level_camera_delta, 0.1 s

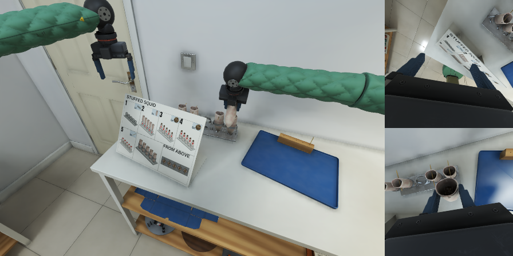R 182 414 657, 14 90 41, 94 0 -34, 44. L -298 265 654, 0 100 0, 100 0 0, 110. Base. Camera 640, 0 63 77, 100 0 0

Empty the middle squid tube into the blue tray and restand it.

R539523461481500506491 L500500500 B500500500
